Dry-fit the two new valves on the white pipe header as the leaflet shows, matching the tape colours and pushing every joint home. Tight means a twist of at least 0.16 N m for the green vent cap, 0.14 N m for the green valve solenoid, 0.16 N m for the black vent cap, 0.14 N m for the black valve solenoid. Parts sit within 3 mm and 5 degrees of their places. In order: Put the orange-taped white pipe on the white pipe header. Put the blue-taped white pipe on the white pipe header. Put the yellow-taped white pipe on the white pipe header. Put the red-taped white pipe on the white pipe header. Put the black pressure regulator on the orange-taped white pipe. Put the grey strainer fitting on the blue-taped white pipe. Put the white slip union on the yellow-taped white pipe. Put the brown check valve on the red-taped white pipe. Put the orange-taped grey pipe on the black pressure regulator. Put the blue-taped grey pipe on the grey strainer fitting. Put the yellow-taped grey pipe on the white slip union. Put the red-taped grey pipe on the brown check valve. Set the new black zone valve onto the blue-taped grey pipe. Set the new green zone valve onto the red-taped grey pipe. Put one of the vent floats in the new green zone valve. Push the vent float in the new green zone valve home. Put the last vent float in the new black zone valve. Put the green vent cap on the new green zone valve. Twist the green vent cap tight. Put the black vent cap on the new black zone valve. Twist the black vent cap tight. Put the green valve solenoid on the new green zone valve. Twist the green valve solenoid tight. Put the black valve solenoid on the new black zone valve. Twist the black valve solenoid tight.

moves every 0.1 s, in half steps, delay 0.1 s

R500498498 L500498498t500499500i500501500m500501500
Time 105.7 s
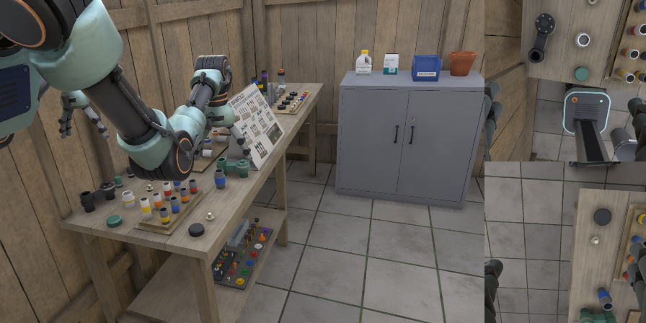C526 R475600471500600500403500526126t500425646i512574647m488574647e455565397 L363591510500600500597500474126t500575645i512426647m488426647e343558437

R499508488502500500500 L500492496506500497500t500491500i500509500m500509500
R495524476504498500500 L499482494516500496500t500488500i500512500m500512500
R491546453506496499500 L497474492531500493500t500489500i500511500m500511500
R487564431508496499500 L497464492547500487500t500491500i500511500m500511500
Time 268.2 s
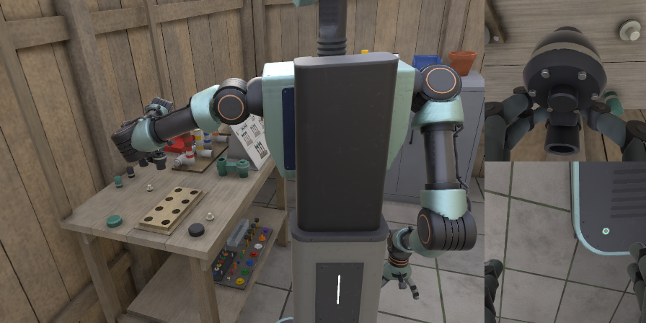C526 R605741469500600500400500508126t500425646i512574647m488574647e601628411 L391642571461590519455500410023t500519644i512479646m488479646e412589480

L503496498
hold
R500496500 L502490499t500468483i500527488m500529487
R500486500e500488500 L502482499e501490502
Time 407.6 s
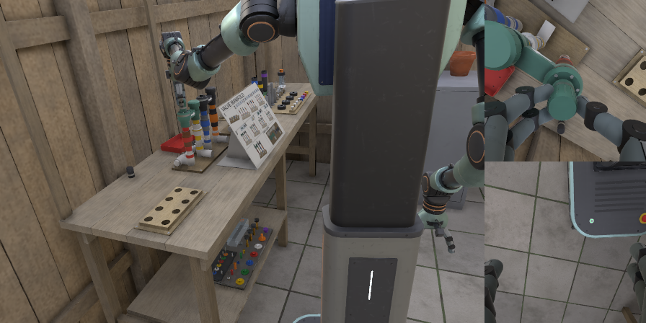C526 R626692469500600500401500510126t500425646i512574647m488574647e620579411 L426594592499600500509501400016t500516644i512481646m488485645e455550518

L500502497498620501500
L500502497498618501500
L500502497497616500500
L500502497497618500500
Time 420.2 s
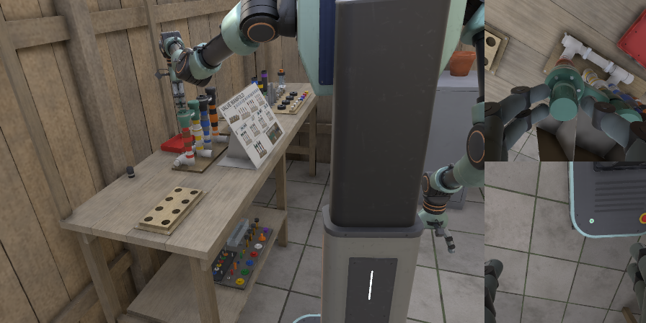C526 R626692469500600500401500510126t500425646i512574647m488574647e620579411 L426594593501600500489500599031t500525645i512477646m488476647e456549520

L503498500500506500500t500496500m500505500
L503496500501512502500t500496500i500504500m500505500
L504496499501530502500t500496500i500504500m500505500
L503498498500552500500t500496500i500499500m500501500
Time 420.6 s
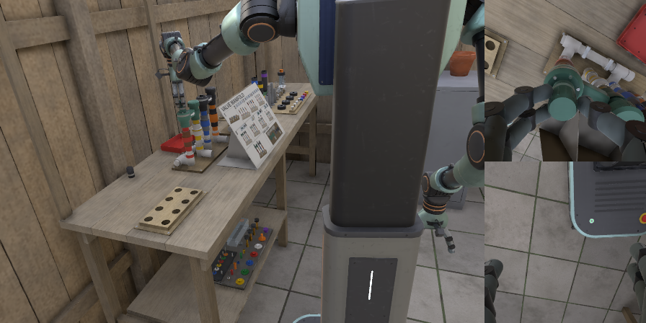C526 R626692469500600500401500510126t500425646i512574647m488574647e620579411 L426594593500600500496500600023t500520645i512480646m488481647e456548521

L503500498500580500500t500494498i500505498m500505498
L506502498500604500500t500481491i500516494m500515494
L506504495500616500500t500476488i500522492m500520492
L506504495500620500500t500476487i500522491m500521491
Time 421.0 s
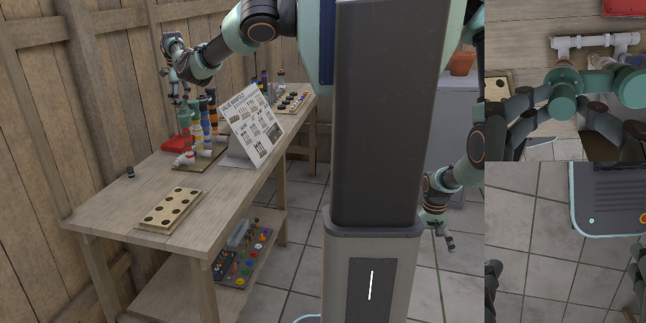C526 R626692469500600500401500510126t500425646i512574647m488574647e620579411 L427595593500600500555500584018t500517644i512480646m488483646e457549521

L505504496500620500500t500474486i500524490m500523490
L505504496500618500500t500471483i500526488m500525488
L504502495499620498500t500470483i500527488m500526488
L504502495499620498500
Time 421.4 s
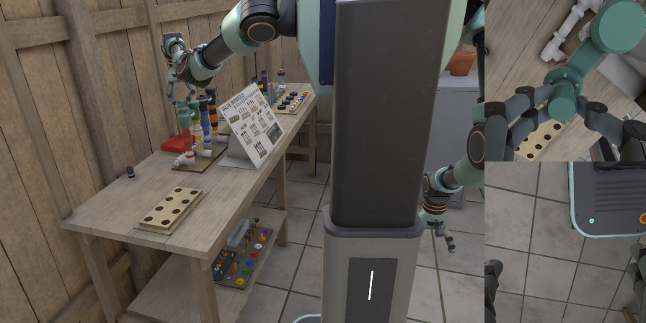C526 R626692469500600500401500510126t500425646i512574647m488574647e620579411 L427595592499600500599501513017t500516644i512481646m488484646e456549520

L504502495500618497500
L504502495502616499500
L502502496500616500500
L502502496499618498500
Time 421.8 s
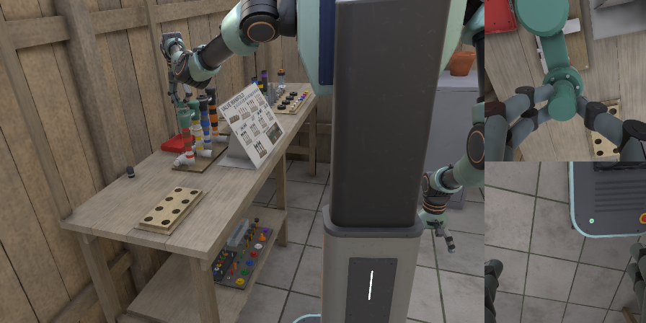C526 R626692469500600500401500510126t500425646i512574647m488574647e620579411 L427595592499600500575501434017t500516644i512481646m488484646e456550519

L502502496499620498500
L502502496499618498500
L500502497500618500500
L500504497500618500500
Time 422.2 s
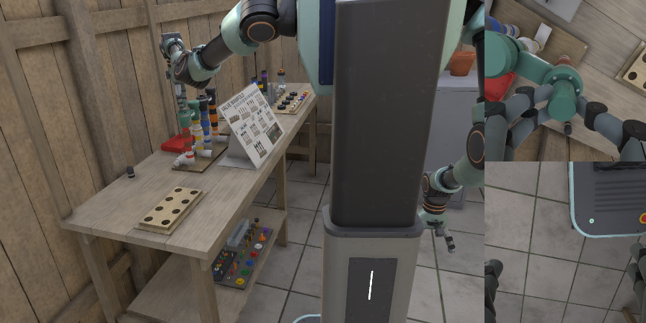C526 R626692469500600500401500510126t500425646i512574647m488574647e620579411 L426595592500600500499500400017t500516644i512481646m488484646e455550519

L500504497498618501500
L500502497497620500500
L499502498497618500500
L499504498498618501500
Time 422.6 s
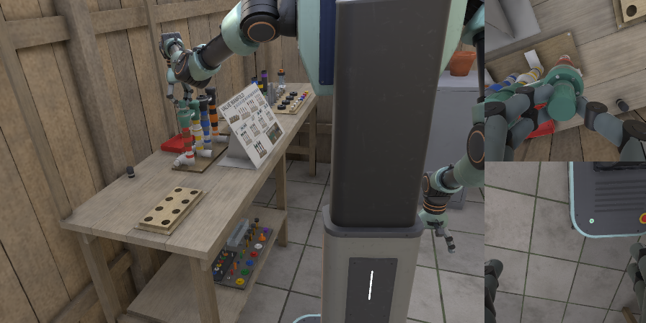C526 R626692469500600500401500510126t500425646i512574647m488574647e620579411 L426595592500600501424500435017t500516644i512481646m488484646e455549519

L500504497500618500500
L500502497500620500500
L502502499498618501500
L502502499498612501500
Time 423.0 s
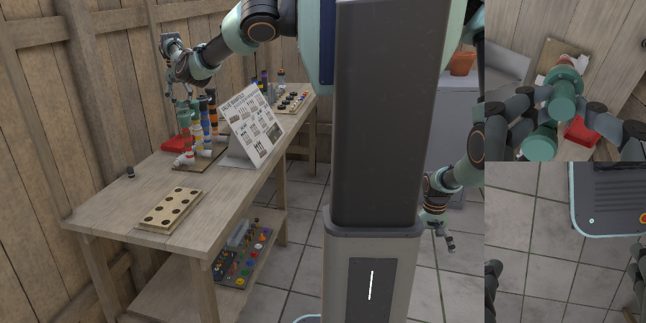C526 R626692469500600500401500510126t500425646i512574647m488574647e620579411 L426595593500600501401500516017t500516644i512481646m488484646e456549520

L500502497498570501500
hold
L501502494500504500500
hold
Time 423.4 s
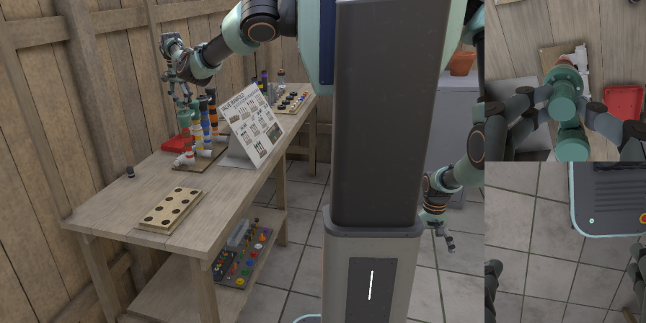C526 R626692469500600500401500510126t500425646i512574647m488574647e620579411 L426595593500600500416500554017t500516644i512481646m488484646e456549520

L499502496
hold
hold
L502498496t500477488i500521491m500519491
L503496498t500492497i500508498m500507498
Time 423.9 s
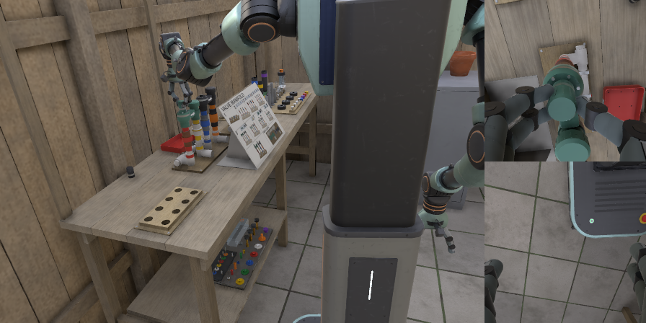C526 R626692469500600500401500510126t500425646i512574647m488574647e620579411 L426595593500600501416500554017t500516644i512481646m488484646e456548520

L503494498t500501500i500499500m500499500
L502492496t500502500i500498500m500498500
L502484496t500502500i500497500m500497500
L502472496t500503500i500496500m500496500
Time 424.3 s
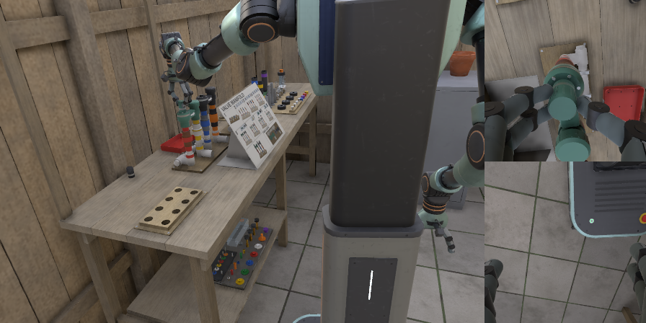C526 R626692469500600500401500510126t500425646i512574647m488574647e620579411 L426595593500600500416500554021t500519644i512479646m488482646e456549520

L502450499t500511500i500490500m500487500
L502436499502500499500t500512500i500492500
L503442498t500509500m500491500
L503460498t500504501
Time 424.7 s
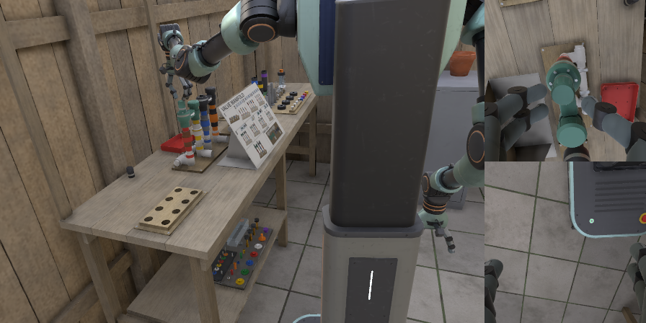C526 R626692469500600500401500510126t500425646i512574647m488574647e620579411 L426586593500600501416500554039t500528645i512472646m488473646e455546521

L500480497
L500492497
hold
hold
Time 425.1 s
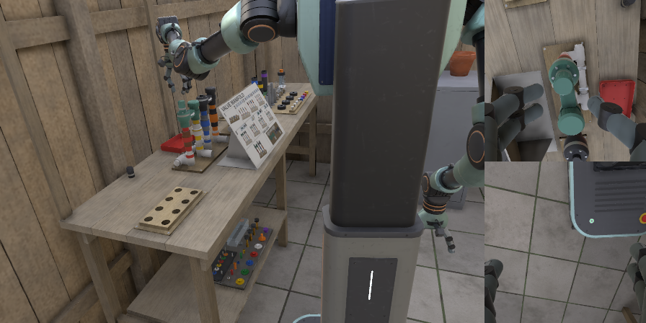C526 R626692469500600500401500510126t500425646i512574647m488574647e620579411 L426581593501600501416500554045t500532646i512470646m488469646e455544522

B504501500
B514505500
B530509500
B543513500
